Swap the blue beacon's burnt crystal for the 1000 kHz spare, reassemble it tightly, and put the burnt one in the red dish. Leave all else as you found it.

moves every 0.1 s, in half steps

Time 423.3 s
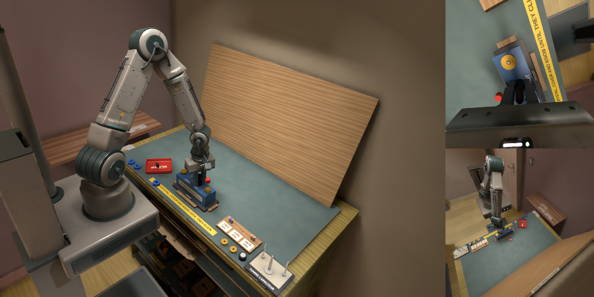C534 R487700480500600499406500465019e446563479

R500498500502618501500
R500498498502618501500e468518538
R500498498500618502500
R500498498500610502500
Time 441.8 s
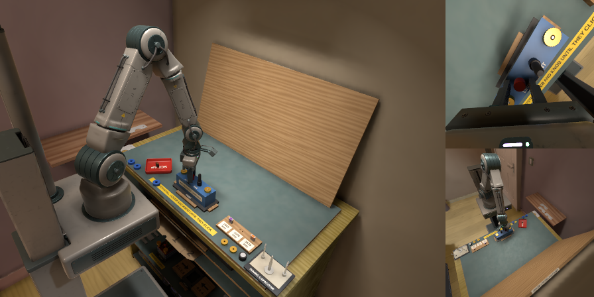C534 R479700489500600500483500402038e446560475

hold
hold
hold
R500478498500500500492
R500452498
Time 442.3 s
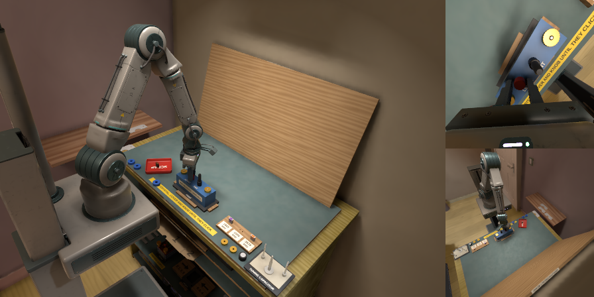C534 R479697489500600500483500401030e445559474

R500426498
R500412498
R500404500
R500406500
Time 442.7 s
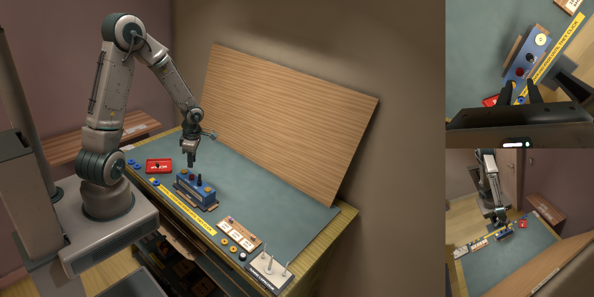C534 R479679489500600500483500402030e433551464

R500420498
R500440498
R502466500
hold
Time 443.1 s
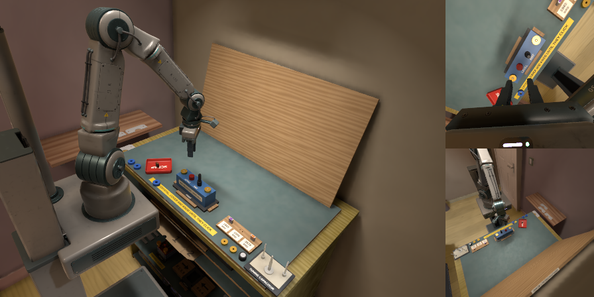C534 R479668489500600500483500402030e428546453

R500500500
hold
hold
R500500502
R504500509504500499500
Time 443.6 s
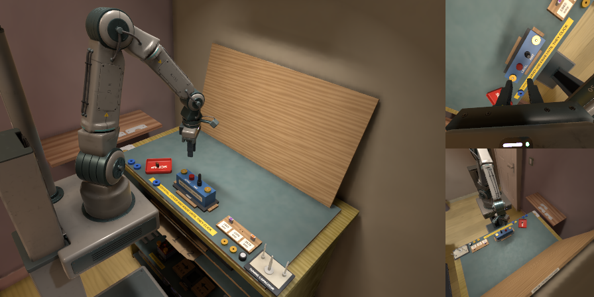C534 R479668489500600500483500402030e428546453

R508498517508504498500
R512496526512506497500
R517492535516508496500
R523490544521510495500
